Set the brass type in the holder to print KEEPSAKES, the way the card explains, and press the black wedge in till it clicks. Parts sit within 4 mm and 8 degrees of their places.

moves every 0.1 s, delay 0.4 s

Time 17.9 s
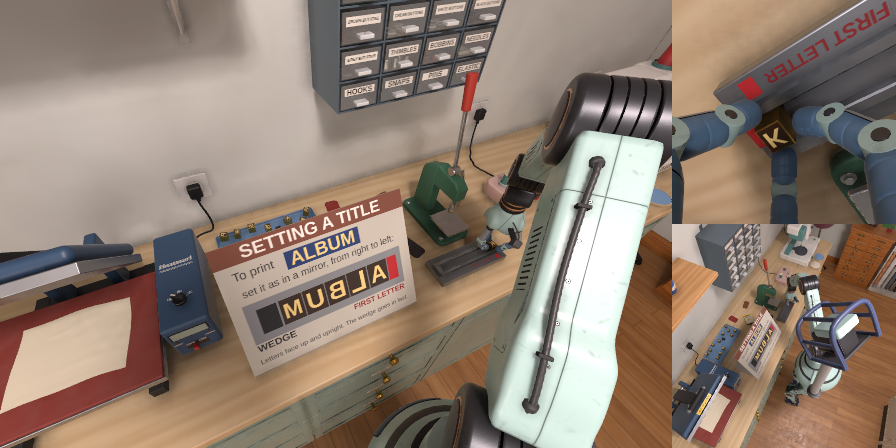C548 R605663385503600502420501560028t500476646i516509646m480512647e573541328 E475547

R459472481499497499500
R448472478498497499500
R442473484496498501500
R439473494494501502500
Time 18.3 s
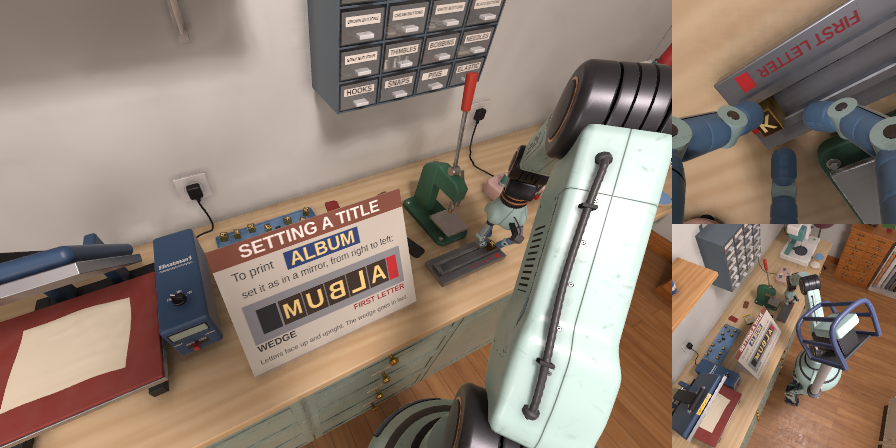C548 R599655382503600502419502559031t500476646i520512647m480512647e568533324 E475547

R442473512491506504500
R446474528489510506500
R449476539489512507500
R450478543490512509500
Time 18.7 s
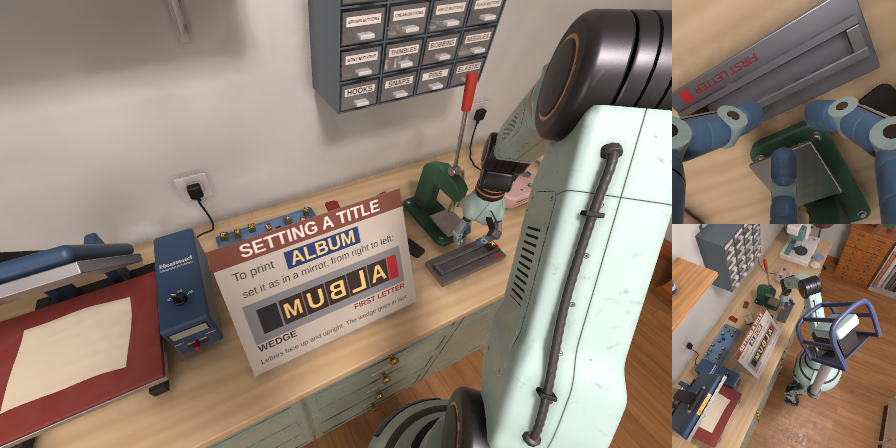C548 R579644376504600499418504557031t500476646i520512647m479512647e557524316 E475547

R448482540493510511500
R444487534497509513500
R439493525502507514500
R435499517505505513500
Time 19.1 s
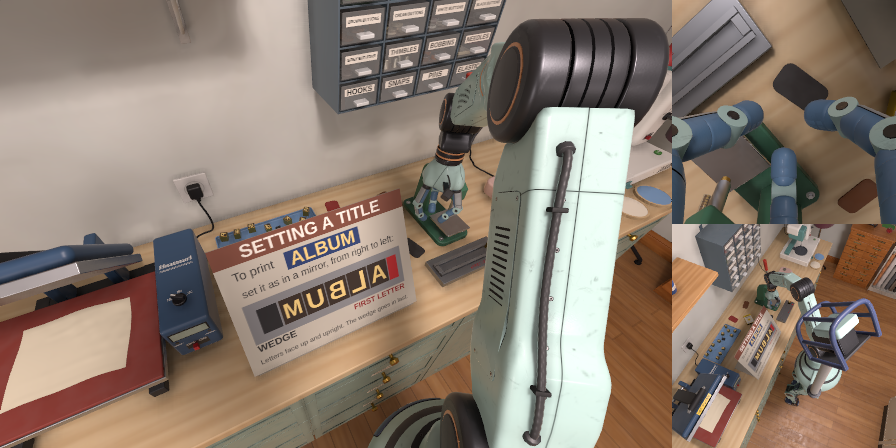C548 R552631390493598482428507569031t500476646i520512647m479512647e547529324 E475547

R433506509508505511500
R432512502510505510500
R433516497511504508500
R434518494511503506500
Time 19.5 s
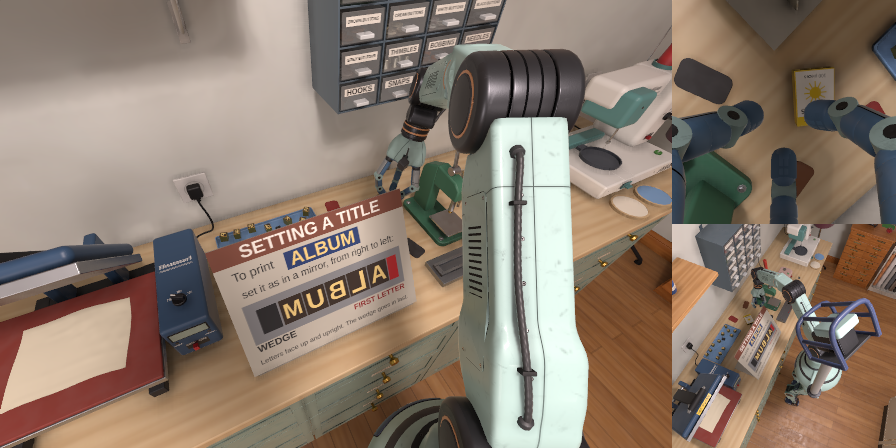C548 R526628401474595484435495576031t500476646i520512647m479512647e541535330 E475547

R434520493509502505500
R433520494507501504500
R434521496504499503500
R434520498501498503500
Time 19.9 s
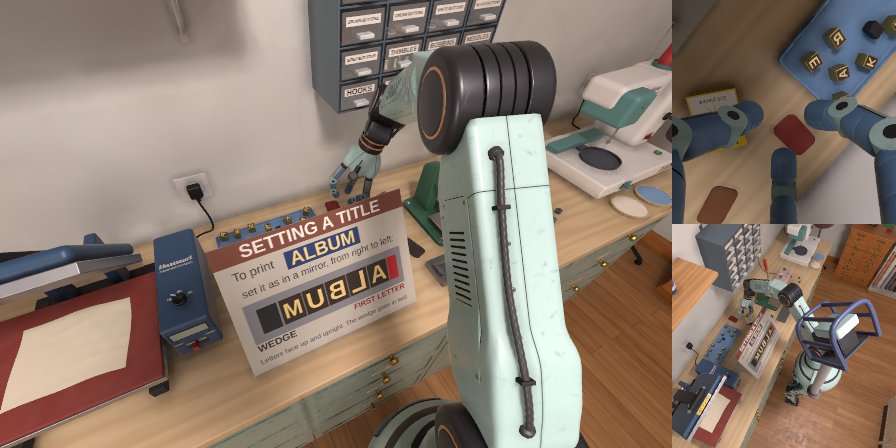C548 R500633401465594498440479577031t500477646i520512647m479512647e534533327 E475547

R433520501498497503500
R433520503496497502500
R434522504494497501500
R439523505494497501500
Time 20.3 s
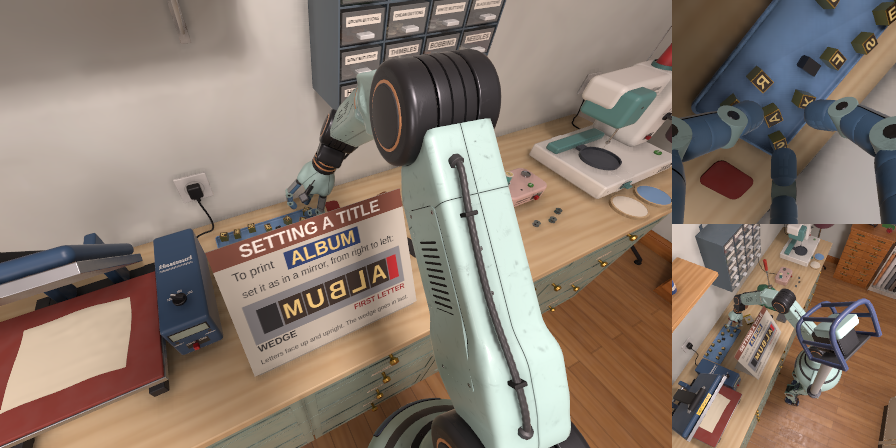C548 R468643399460592505441470575031t500477646i520512647m479512647e518537327 E475547

R450524504495498501500
R461524502496499501500
R475519501
R487513500499500501500
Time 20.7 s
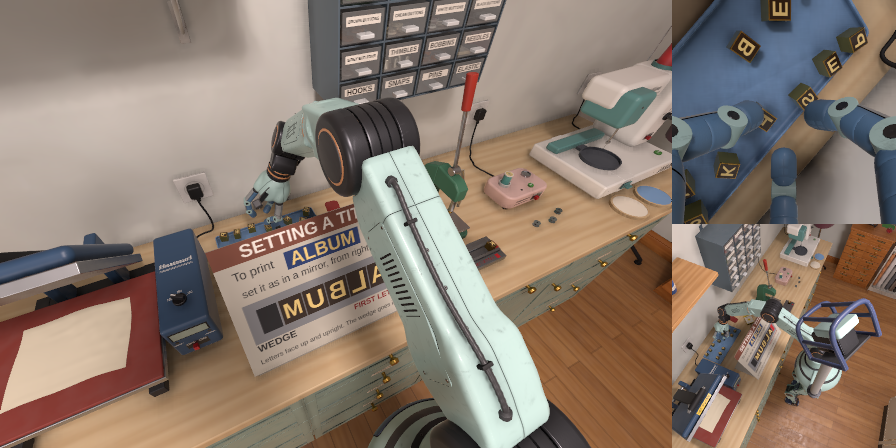C548 R444650399460591497438475575031t500477646i520512647m479512647e507550332 E475547

R495506500500500501500
hold
hold
R488503500
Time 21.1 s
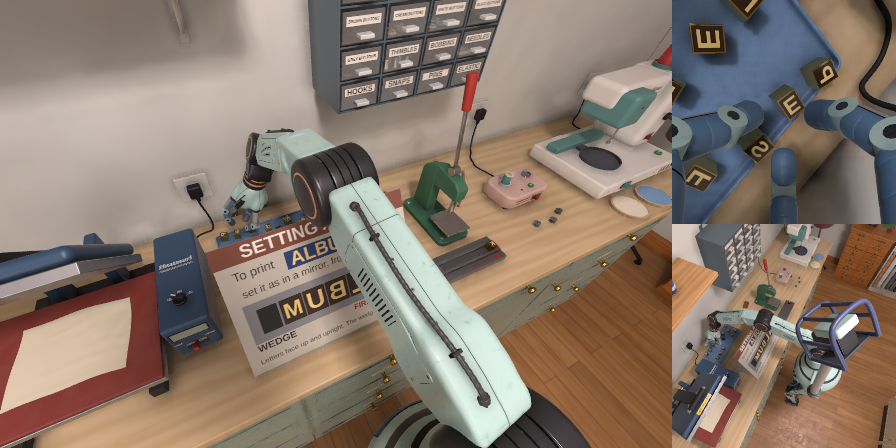C548 R429659400459591491437479575031t500477646i520512647m479512647e497568336 E475547

R478506500
R483509500
R494510500
R500511501500500501500
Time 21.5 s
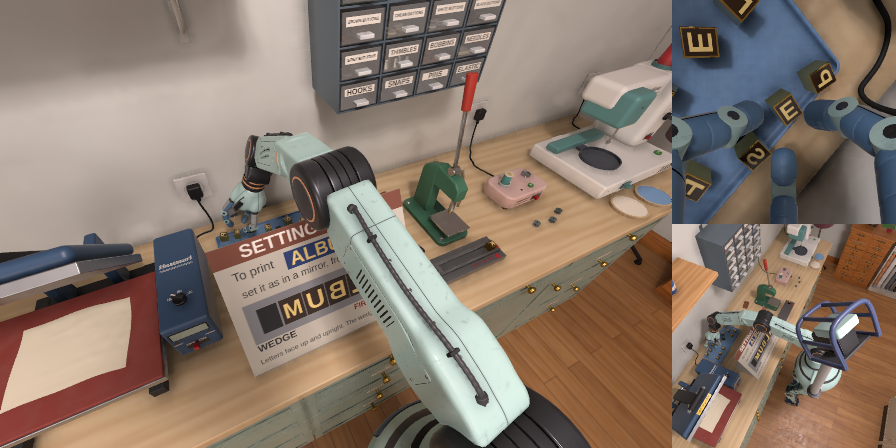C548 R426660400459591491437479575031t500477646i520512647m479512647e495572337 E475547

R501511500t500504501i495497500m504498500
R500509500
R500505500t500505500i495497500m504498500
Rt500506500i495497500m505497500
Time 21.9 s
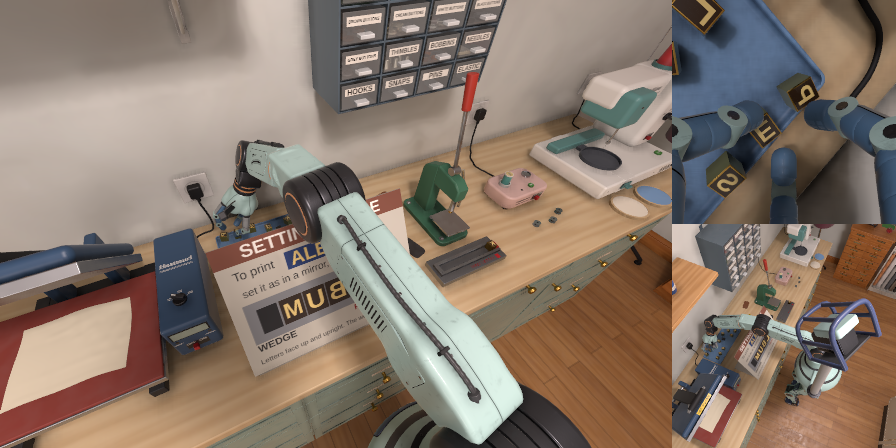C548 R422665400459591491437479575031t500477646i520512647m479512647e493578337 E475547

Rt500503499i497499499m502498499
R500502500t500505497i493496496m507495496
Rt500508496i490494494m511492494
Rt500509496m511492494
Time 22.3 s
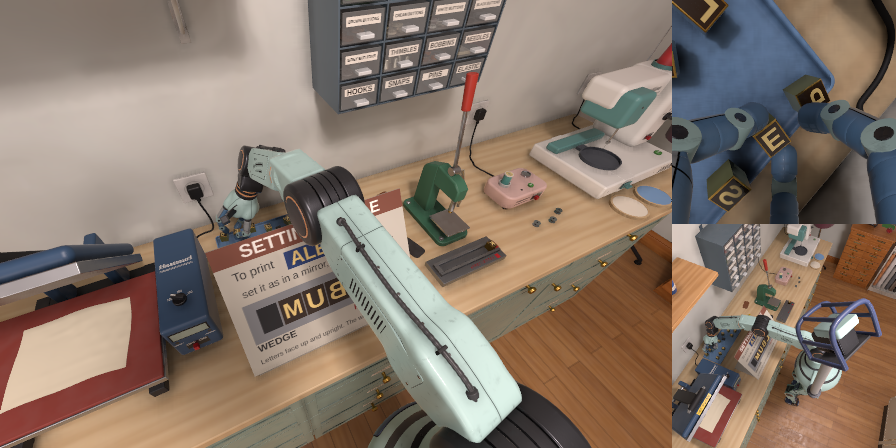C548 R422667400458590491437478575023t500481647i516509647m483511647e493579337 E475547

Rt500507497i498500500m508492495
Rt500504498i502502501m502493497
Rt500503499i504502502m501494498
hold
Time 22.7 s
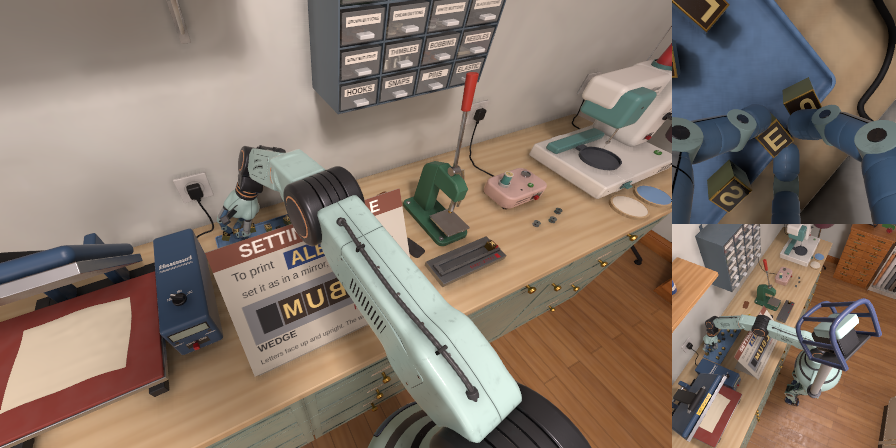C548 R422667400458590491437478575013t500482646i508504642m486511646e493580337 E475547

hold
R500493500
R501485500
R506478501501499500500
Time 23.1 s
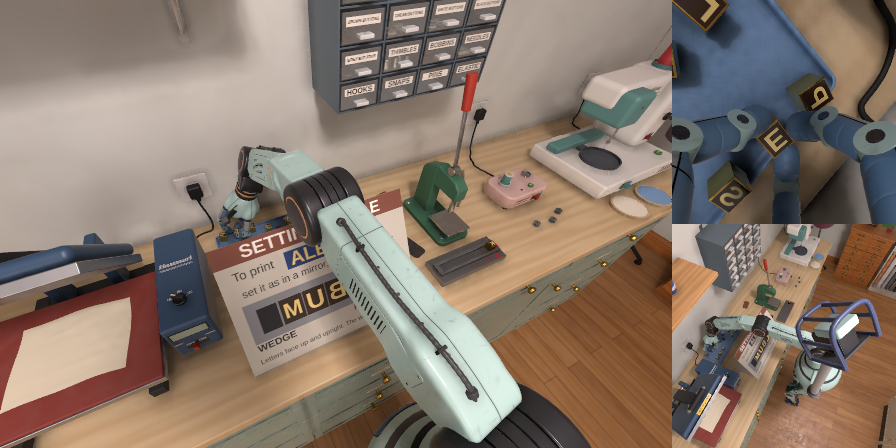C548 R422667400458590491437478575016t500482646i510506644m484511646e493580337 E475547

R514474501503499500500
R530473503507499501500t500505498i499500500m504494498
R547475505511498501500i498499499m505493497
R559481506513497501500t500506497i497498498m507492496
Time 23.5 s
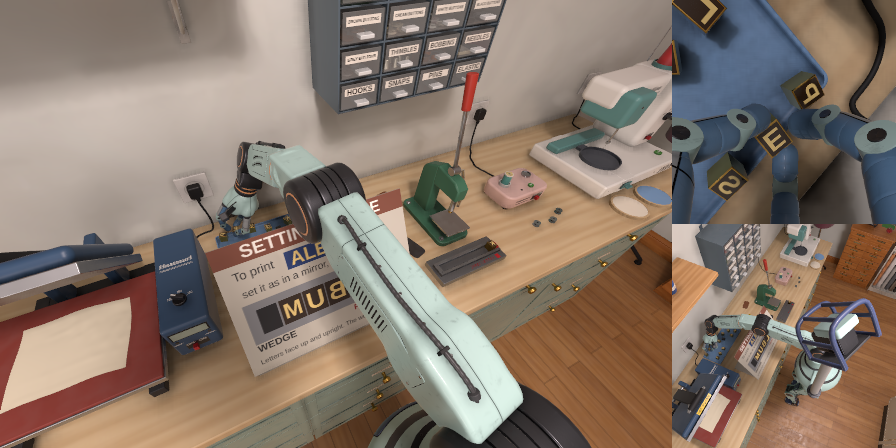C548 R423662400458591491437478574017t500482647i511506644m484510646e494575337 E475547

R564487507514497501500t500507497i496498498m508492496
R566490508513497500500t500508496i496498498m509492495
R566491508512496500500m509491495
R566491509510495500500t500508496m508491495
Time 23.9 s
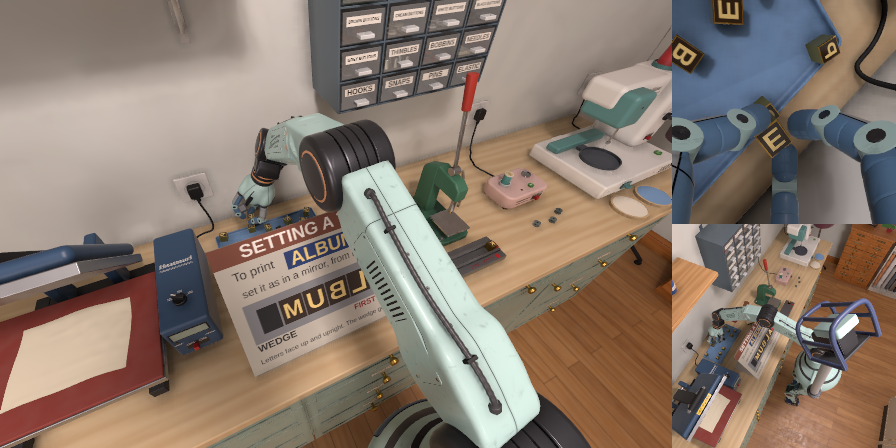C548 R438652402457590502436468569016t500482647i510505644m484510646e501558334 E475547

R565491511508495500500m508490495
R564491515505495499500
R563491518502494499500
R563491519498492498500
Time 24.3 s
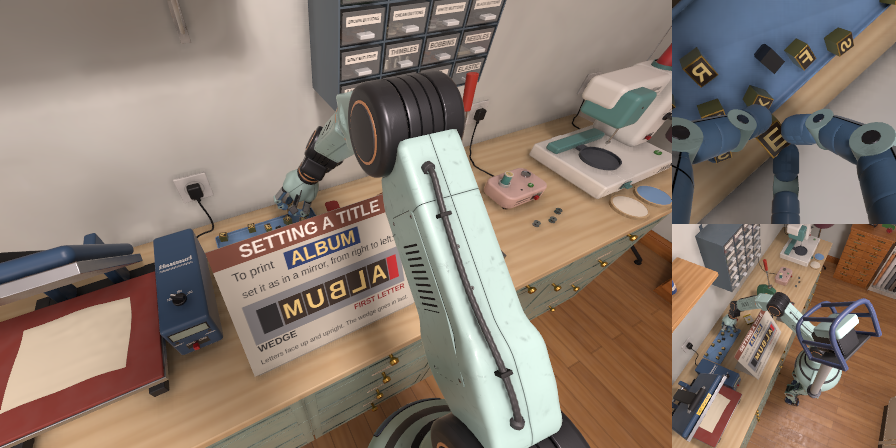C548 R467648406454587517433454558013t500482646i506503642m485510646e516541330 E475547

R564492518496492496500
R566493513495492494500
R565494504495492492500
R561497489497494489500
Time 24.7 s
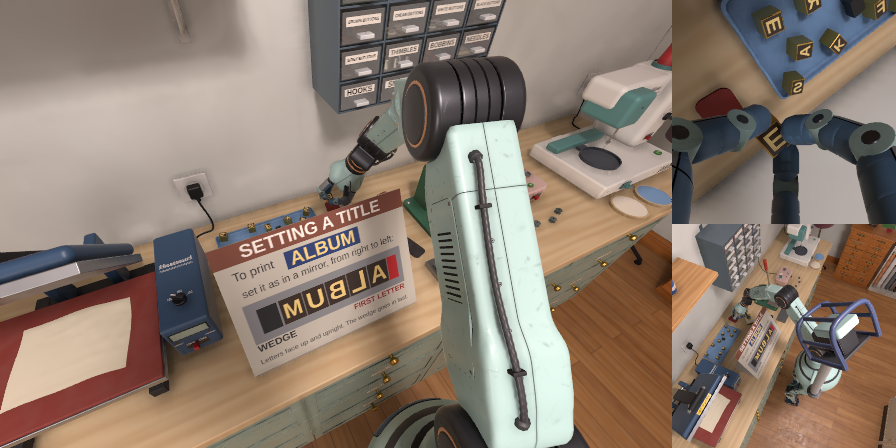C548 R498643414453587517427451548013t500482646i506503642m485510646e534538332 E475547

R558501474499497487500t500508497i498500499m507489495
R552503462501498488500
R548504454502499489500
R545506451502499492500
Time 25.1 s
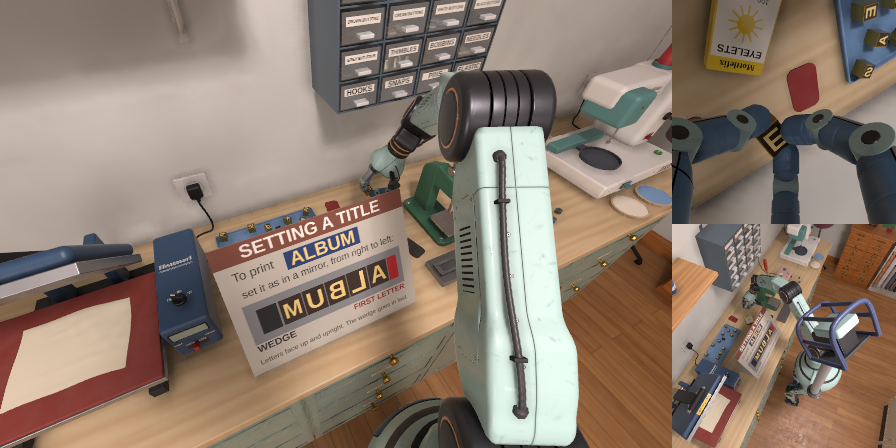C548 R523641416460591507419461543013t500482646i506503642m485510646e543542335 E475547

R544507449502499496500i500499500
R545507452500500500500
R549508456498501503500
R555509468494504505500
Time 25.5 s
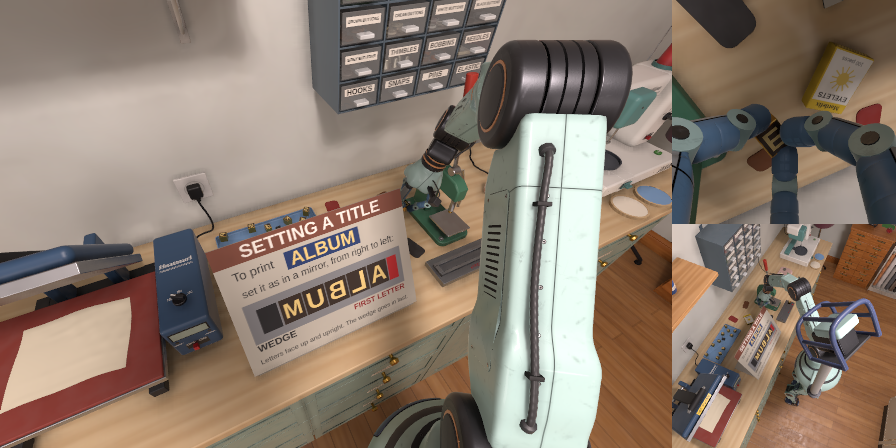C548 R547642400474596509412473540012t500482646i505503641m485510646e549532327 E475547

R562510482489507506500
R563513499484508507500
R558516511482509506500
R546519515484508504500
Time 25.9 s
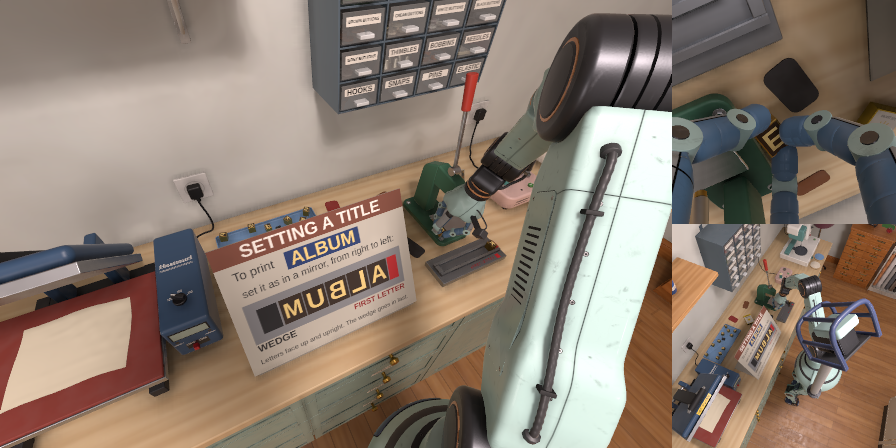C548 R568645380472596509413471541012t500482647i505503641m485510646e558525317 E475547

R532519512488506502500
R519517507492504501500
R508513504497502500500
R502507502
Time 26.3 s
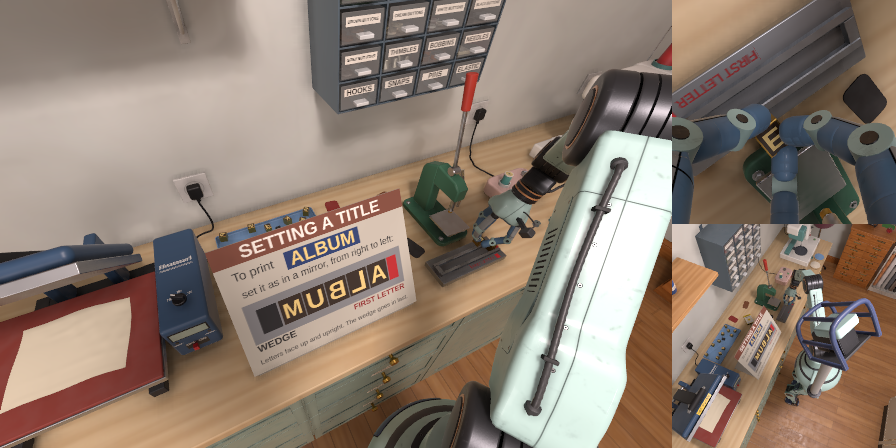C548 R595652380462592489423475559012t500482647i505503641m484509646e579544327 E475547

hold
hold
hold
R500503500500498500500
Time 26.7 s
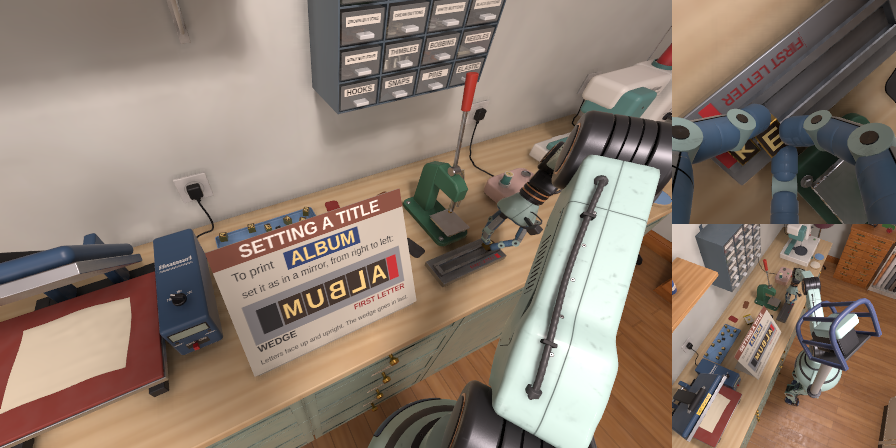C548 R600658382461590483426479563012t500482647i505503641m484509646e584553332 E475547

R500506501499496501500
R500507501
R501506501500499500500
R501505500
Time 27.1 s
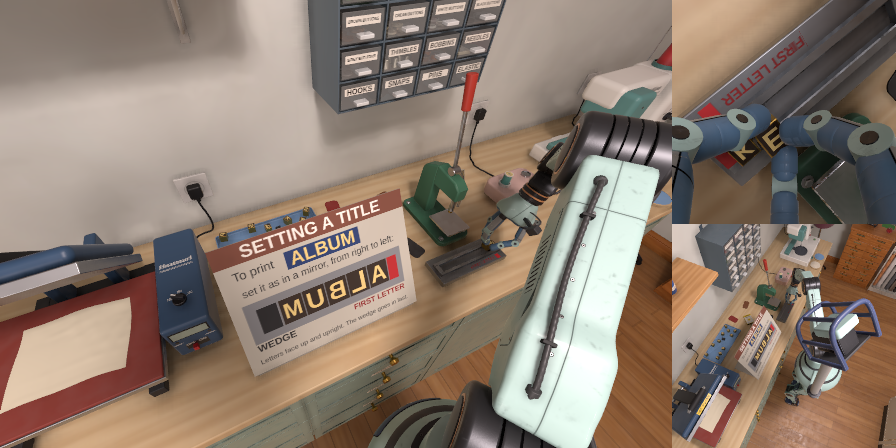C548 R600658383461591484425479563012t500482647i505503641m484509646e584554332 E475547

R501504500
R502503501
R502502501
hold
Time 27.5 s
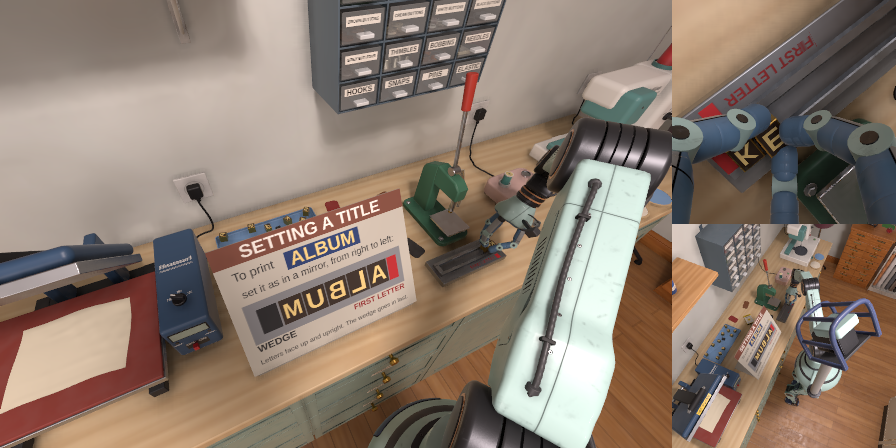C548 R601661383461590482423479561012t500482647i505503641m484509646e585557333 E475547

Ri500501500m506489495
R500500500
hold
Rt500507497i500499500m505493497
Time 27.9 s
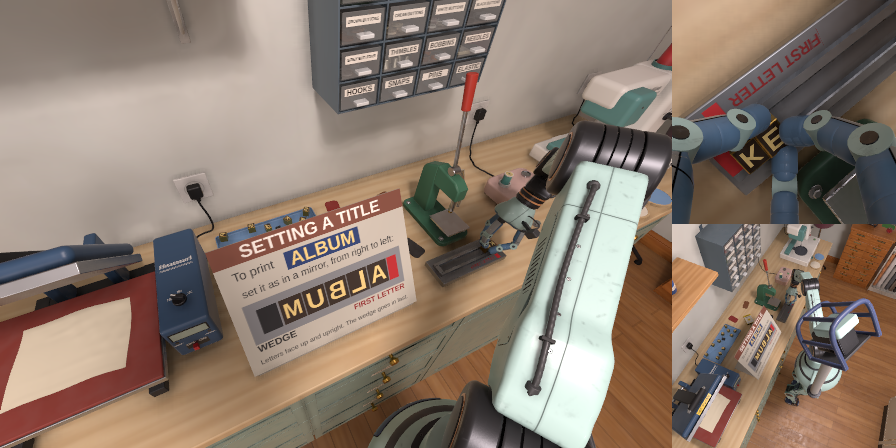C548 R601662383461590482423479561012t500482647i505503641m484509646e585558334 E475547

R500501500t500502499i500499500m502497499
Rt500499500i501500500m499501500
Rt500497500i503502500m497501500
Rt500495500i505503501m496502500
hold
Rm499500500
R500499500i505503502
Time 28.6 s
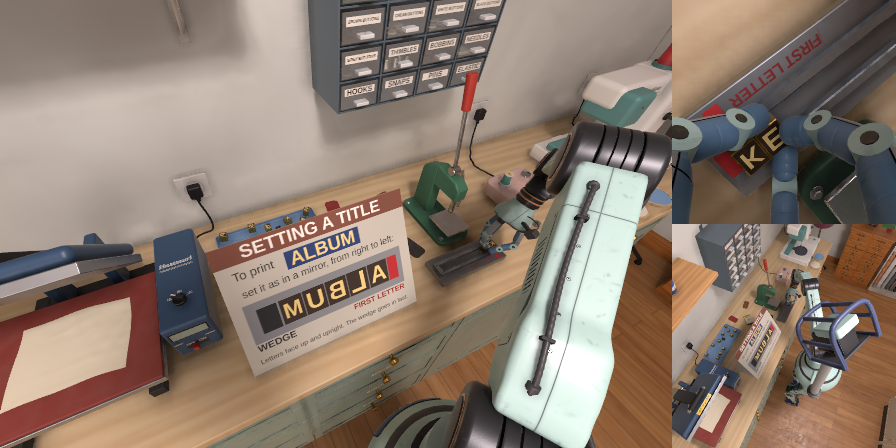C548 R601662383461590482423479561014t500480647i505503641m483511646e585558334 E475547

R500493500i507504503m499500500
R498485500500501500500i508505503
R490474498501505497500t500501500i507504503
R480464496502511493500
